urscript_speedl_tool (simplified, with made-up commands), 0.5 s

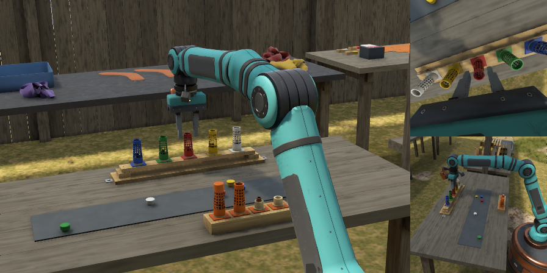R -68 514 1707, 0 100 0, -97 0 -25, 37. Camera 634, -1 30 96, 100 3 0

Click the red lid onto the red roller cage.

speedl(in_tool([0.201, -0.028, 0.025, 0.00, 0.00, 0.00]), a=5)
rq_move(168)
